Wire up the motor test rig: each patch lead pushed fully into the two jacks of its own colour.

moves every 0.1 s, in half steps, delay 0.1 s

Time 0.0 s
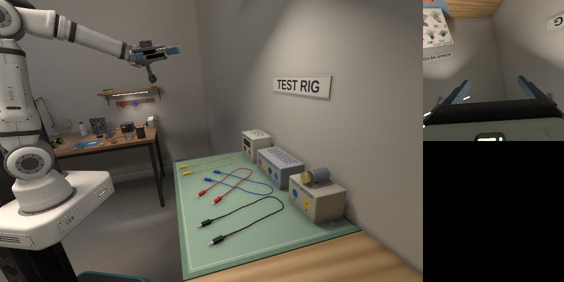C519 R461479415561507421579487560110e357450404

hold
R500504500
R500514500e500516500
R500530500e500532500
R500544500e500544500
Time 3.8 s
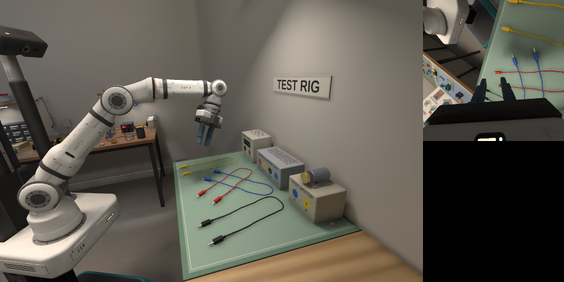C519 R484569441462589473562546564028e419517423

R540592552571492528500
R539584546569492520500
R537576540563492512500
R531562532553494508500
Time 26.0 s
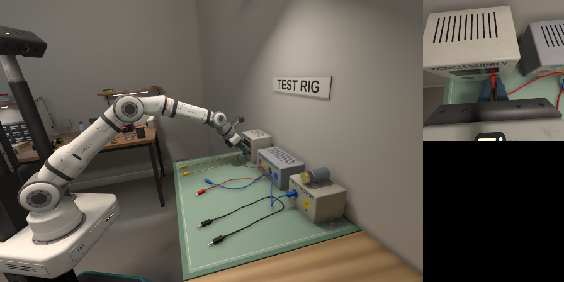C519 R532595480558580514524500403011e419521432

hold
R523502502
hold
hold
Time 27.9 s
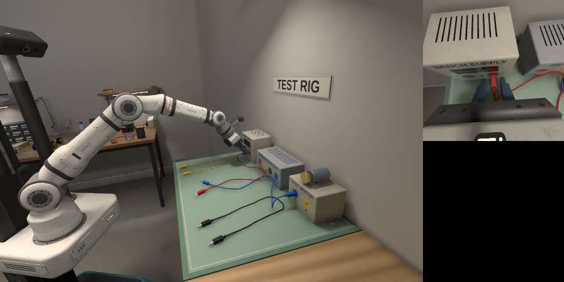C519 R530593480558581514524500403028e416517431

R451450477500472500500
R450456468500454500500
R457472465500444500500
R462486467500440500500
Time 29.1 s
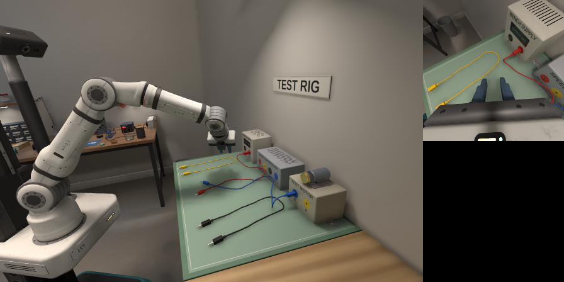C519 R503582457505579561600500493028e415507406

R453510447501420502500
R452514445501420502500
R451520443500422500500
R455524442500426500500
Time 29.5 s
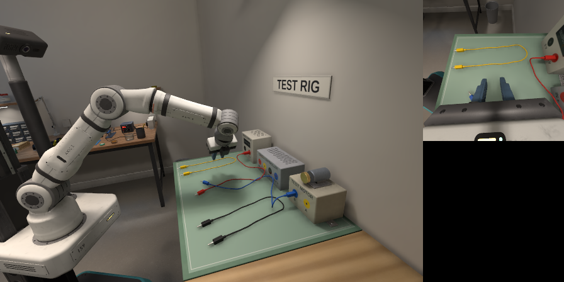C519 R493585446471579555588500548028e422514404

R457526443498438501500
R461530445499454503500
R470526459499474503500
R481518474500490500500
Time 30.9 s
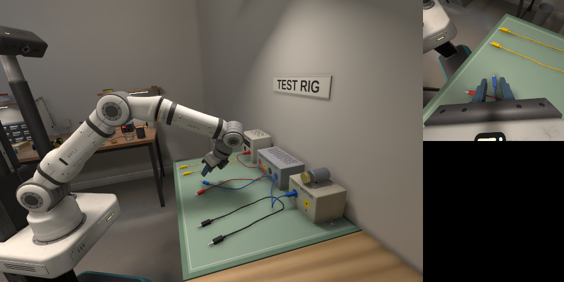C519 R483594432451579538561500579028e424517402

R493540508
R493546508
R494544505
R495532504
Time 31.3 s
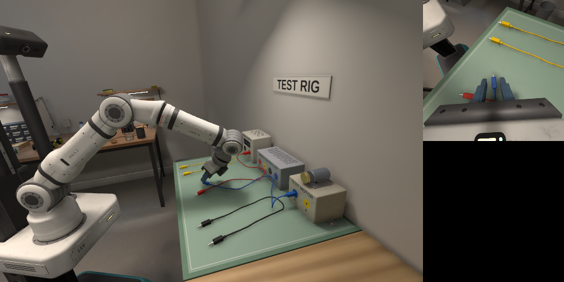C519 R481603434451579538561500579028e426519403

R497520504
R498510501
hold
hold
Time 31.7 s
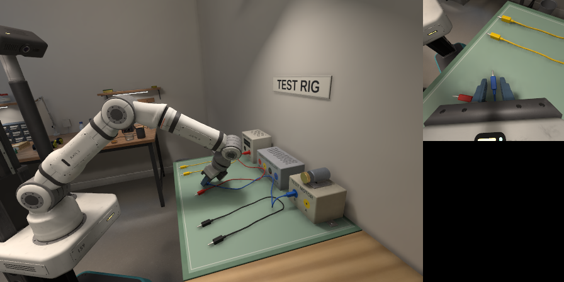C519 R481605434451579538561500579028e426520403

R500500500500498500472
hold
hold
hold
hold
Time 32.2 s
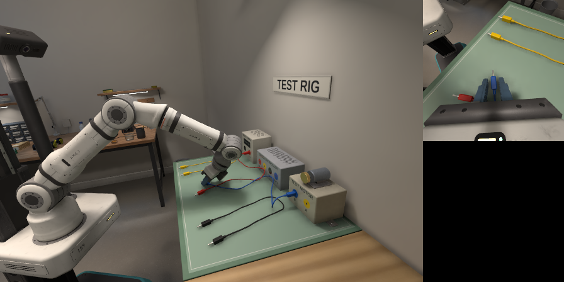C519 R481605434451579538561500580014e426520403

hold
hold
hold
R500486500
R502468499500504500500
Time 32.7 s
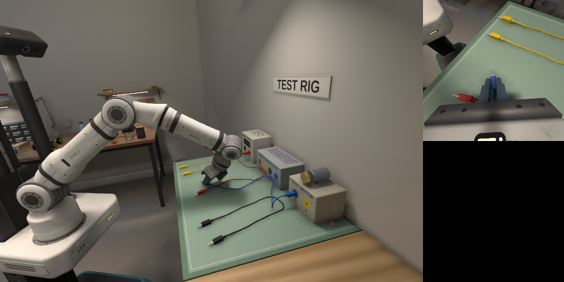C519 R481605434451578538561500580011e426519403

R512444497500522500500
R523430493500542500500
R534434488500560500500
R542448485500572500500
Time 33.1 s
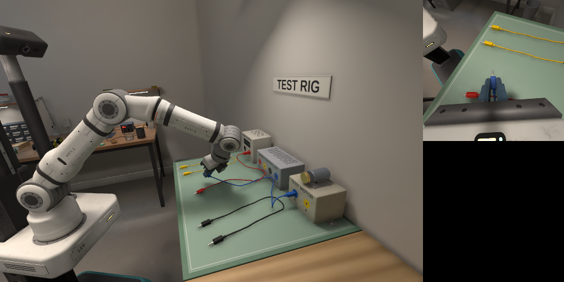C519 R485592433462579549579500561011e421513399

R549466481500578500500
R554476479500578500500
R559484475500578500500
R562490471500578500500
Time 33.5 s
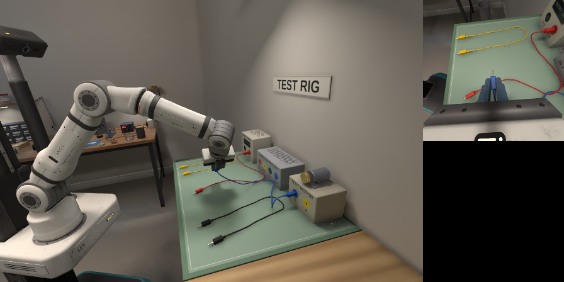C519 R496587429494578562600501509011e414506394

R562494468499578498500
R561500469499578498500
R561502469499578498500
R562506467499578498500
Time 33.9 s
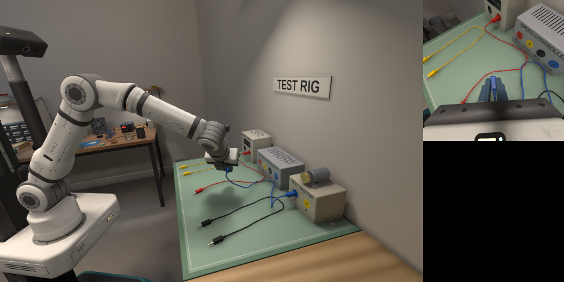C519 R509586422528578556589501455011e409501393

R561510469499578498500
R558516473499578498500
R556520478499574498500
R555526481499568498500
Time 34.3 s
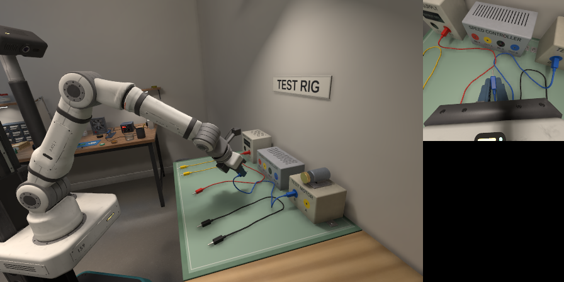C519 R522589416553578533552500415011e408501396

R562528491499554498500
R573528501500538500500
R567520506500522500500
R546510505
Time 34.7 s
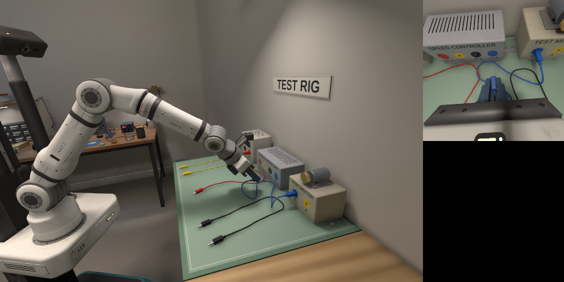C519 R536595415560578516525500403011e417508400

R522500505
R511498504
hold
hold
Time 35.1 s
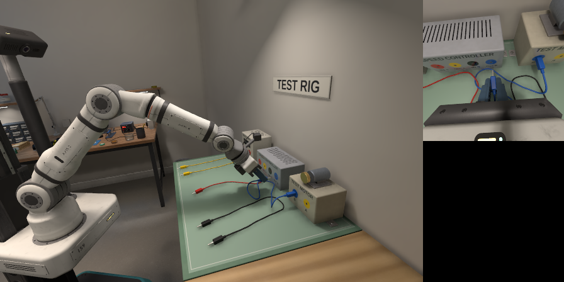C519 R539595416561578515524500403011e419511401

R500500500
hold
hold
hold
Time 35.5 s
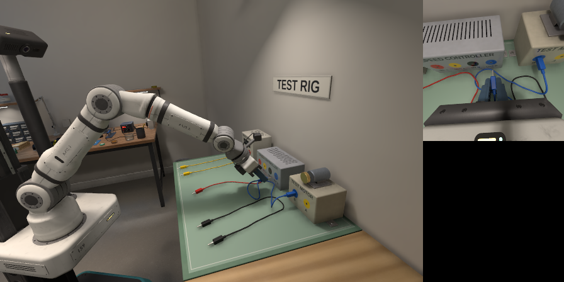C519 R539595416561578515524500403011e419511401

R503498501
R508498503
R514500507
R519500507
R519500507
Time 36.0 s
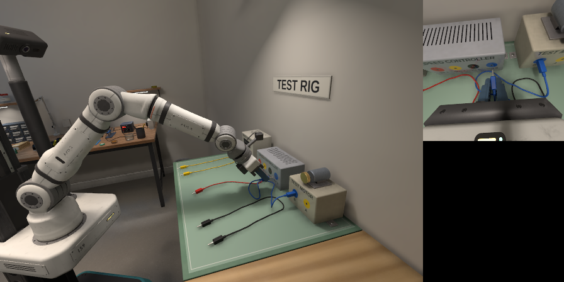C519 R542595417560578515524500403011e421513401

R516500506
R513498505
R514500502
R514500502
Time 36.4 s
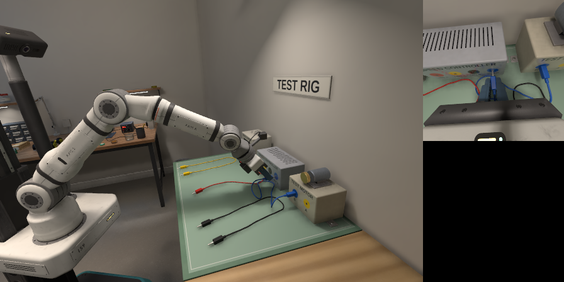C519 R545595418560578515524500403011e423515402

R512500503
R515500504499500498500
R517500503
R517500503500500496500
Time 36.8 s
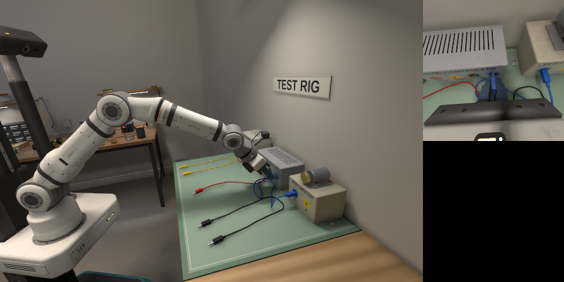C519 R546595419560579515524500403011e425517402

R522500505
R525500506502502495500
R526502508
R522500505501500493500
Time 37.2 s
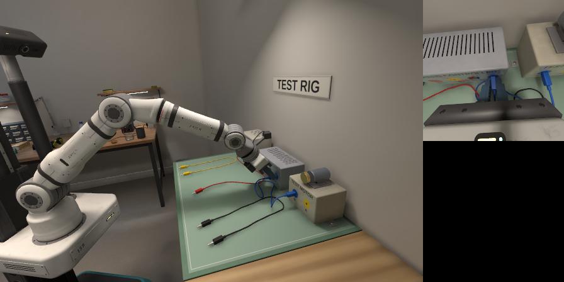C519 R548595419560578515524500403011e426519403

hold
hold
R512500503500500496500
R504500500499500498500
R502500499
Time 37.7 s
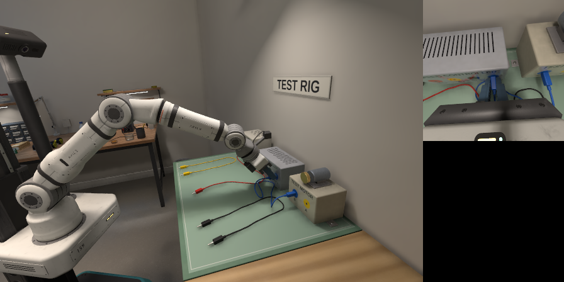C519 R548595419560578515524500403011e425518403

R497500499502500499517
hold
hold
hold
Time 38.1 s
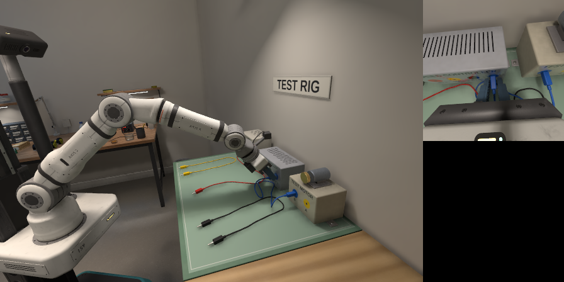C519 R548595419560578515524501403025e425518402

hold
hold
R490488498
R480476494500502500500
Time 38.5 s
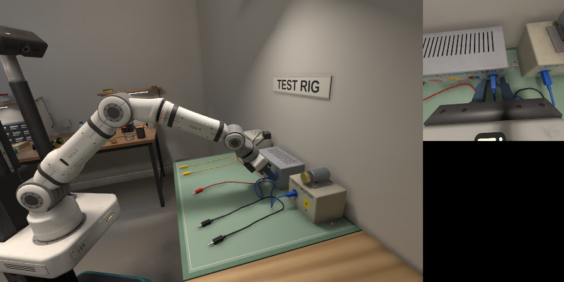C519 R547595419560578515524501403028e424517402

R461456492499512498500
R447448490498522501500
R446454492498536501500
R455470493501550502500
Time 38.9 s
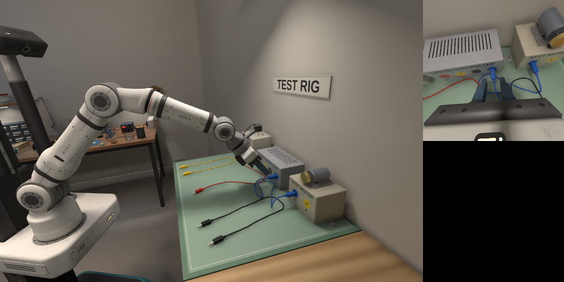C519 R537585417562578506509500400028e415507403

R460486495501558502500
R460488495500562500500
R458492495500568500500
R454494495500574500500
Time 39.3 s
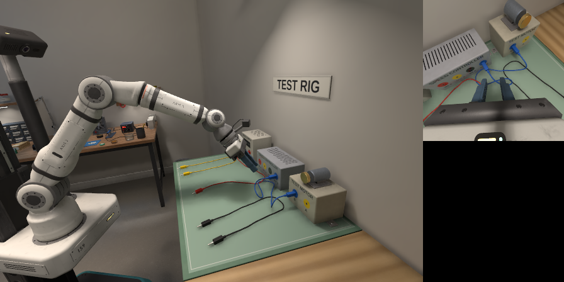C519 R529583416558579479466500406028e410503409

R449498495500578500500
R445498495500580500500
R444502498500580500500
R443504500500580500500
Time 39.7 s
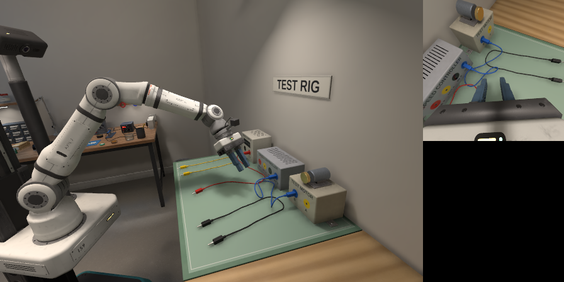C519 R518582415538579452421500438028e412506416

R441504501500580500500
R439504502500580500500
R438506505501580502500
R439508507501580502500
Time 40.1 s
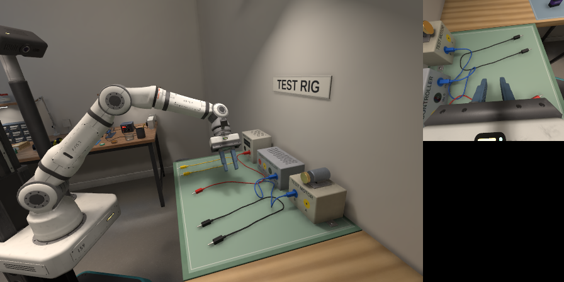C519 R505583415506579438400500490028e417513421

R440510508500580500500
R440512508500580500500
R441514510500580500500
R442516512503580501500
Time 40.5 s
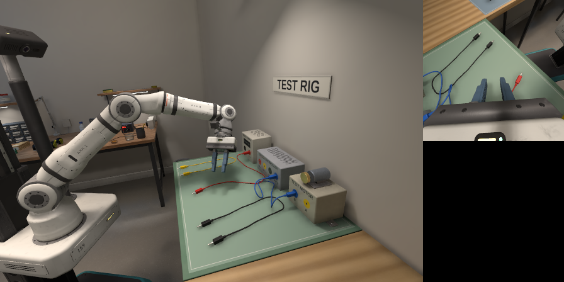C519 R493585417472579445411501546028e423520421

R439520516502574499500
R433526516500566500500
R441526515500548500500
R460522508500524500500
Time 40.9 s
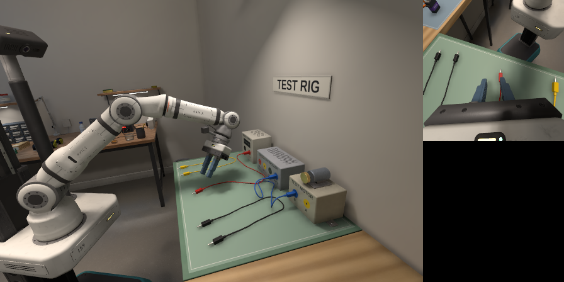C519 R480590420451579463441500581028e423519417

R478514504500508500500
R490508502
R496502502
hold
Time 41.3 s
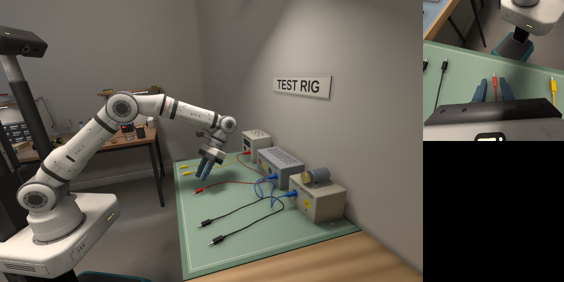C519 R477592421449579465444500583028e422517417

hold
R499500498
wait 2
R500500500
R498506501
R497514499
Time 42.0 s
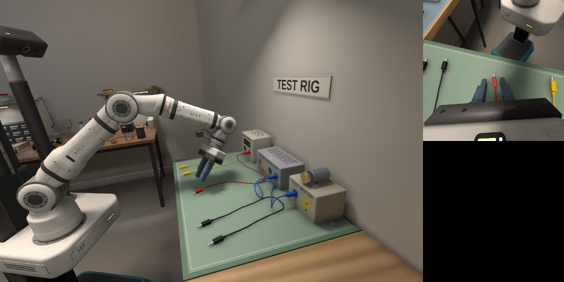C519 R477593420449579465444500583028e422517417

R494528496503498501500
R491538495503496501500
R491544495
R491544495500498500500
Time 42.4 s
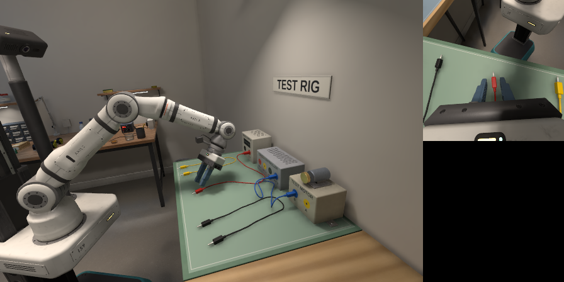C519 R475600420449579465442499582028e423518417

R494534496
R496522497
hold
hold
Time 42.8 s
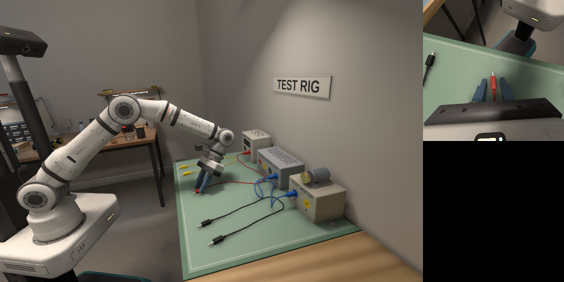C519 R475605419450579465442499581028e424519417

hold
R498500501500500500472
hold
hold
hold
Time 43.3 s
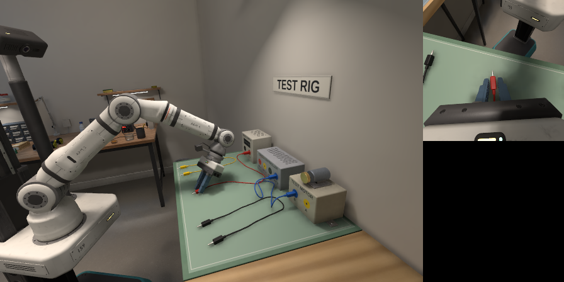C519 R475606419450579465442499582012e424519417

hold
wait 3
R502486499
R503468501500496500500
R510446502500478500500
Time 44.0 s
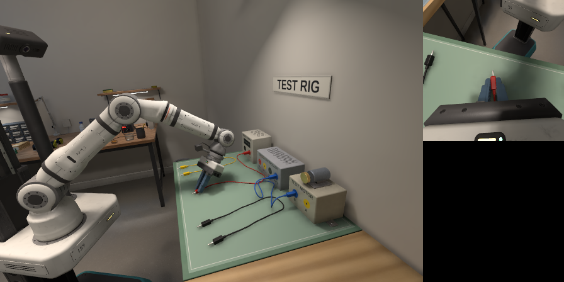C519 R475604419450579465442499581011e423518417

R519434507500458500500
R529438511499438498500
R534452511498426501500
R540464514498422501500
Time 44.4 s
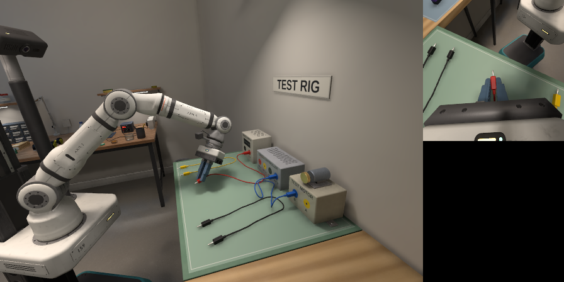C519 R479592421465579450418500558011e417513421

R544474519500420500500
R548482522500420500500
R550488525500420500500
R551492529500422500500
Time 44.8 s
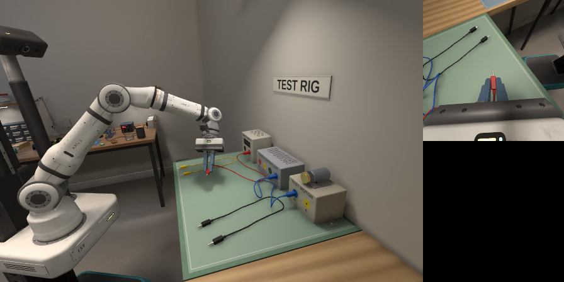C519 R488587425497579438400499504011e410508425

R551494529499422498500
R550498532499420498500
R549500534502420499500
R549502534502422499500
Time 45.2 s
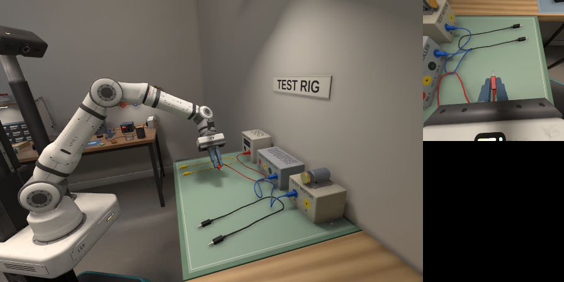C519 R499586431531578446414499449011e404503424

R547504533500422500500
R547508533500420500500
R545510534502420499500
R544514532502422499500
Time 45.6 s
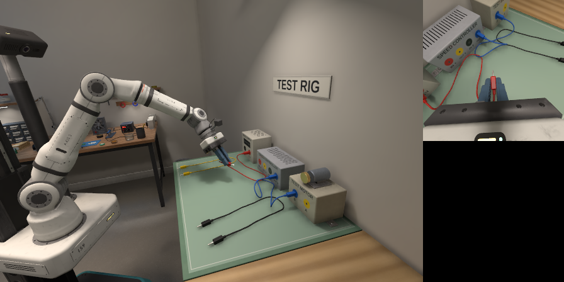C519 R509587438555578471455499411011e401499420

R541518531500424500500
R537522527501434502500
R534522521503446501500
R542520520502456499500
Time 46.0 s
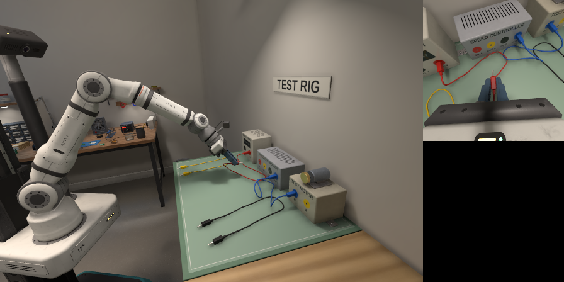C519 R517591445562579502503500400011e405501416

R557520522499468498500
R559516521499480498500
R544510514
R525500506
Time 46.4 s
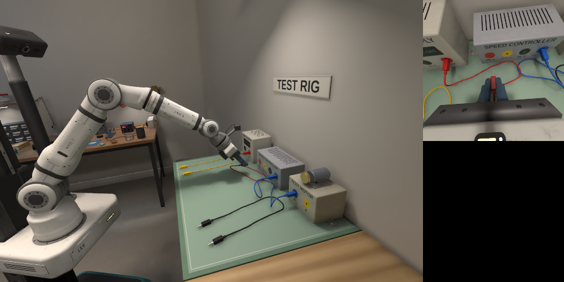C519 R528595449561578515523500403011e414508416

R512498503
hold
R502500499
hold
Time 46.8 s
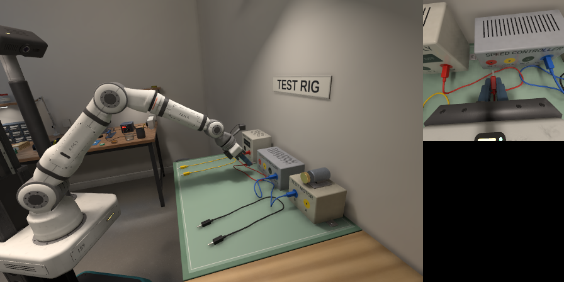C519 R530595450561578515524500403011e415509416

hold
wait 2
R504500503
R509500505
R514500507
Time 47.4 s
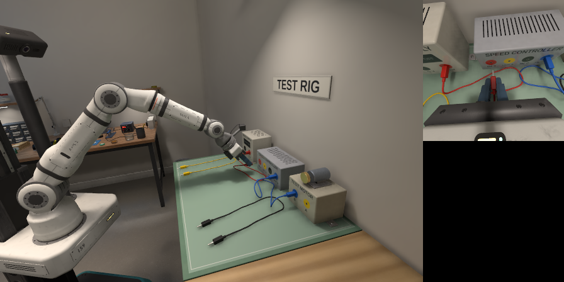C519 R531595450561578515524500403011e416510417

R517500508
R519498507
R518498505
R515500504
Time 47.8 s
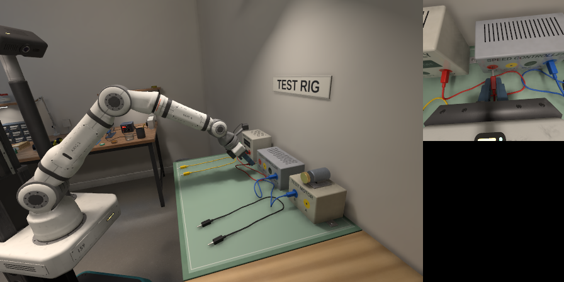C519 R535595451561578515524500403011e418513418

R512500503
R512500503
R514500502
R515500504
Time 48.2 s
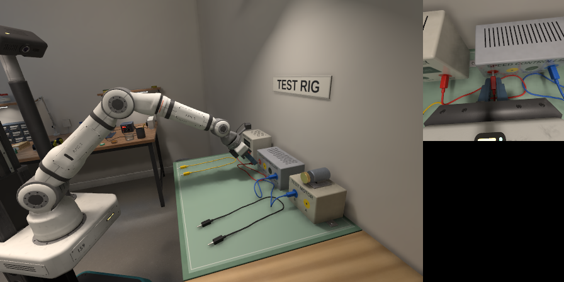C519 R537595452561578515524500403011e420515418

R515500504501500497500
R517500503
R520502504
R524502504502500495500
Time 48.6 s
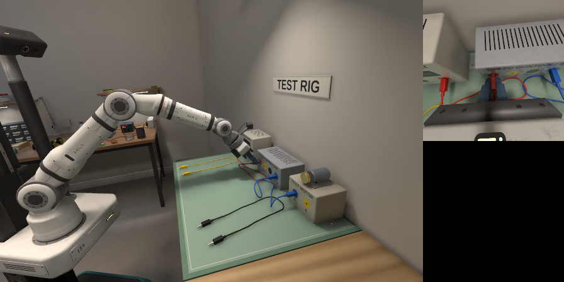C519 R539595452560578515524500403011e421517418

R522502505
hold
R522502505501500493500
hold
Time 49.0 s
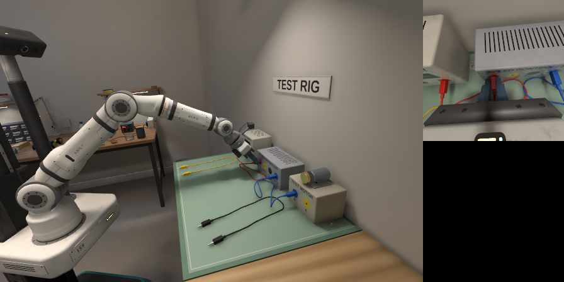C519 R539595452560578515524500403011e422517418

hold
R512502503500500496500
R505500502501500497500
R501500502502500499500
R498500501500500500517
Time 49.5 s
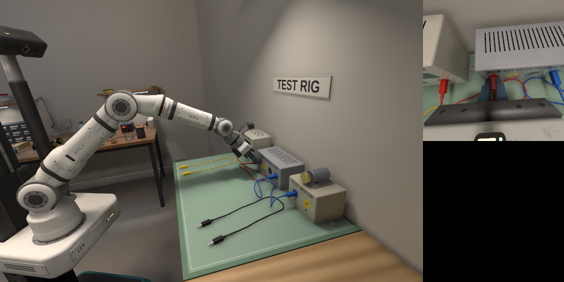C519 R539595452560578515524500403011e421517418

R497500499
hold
hold
R500500500
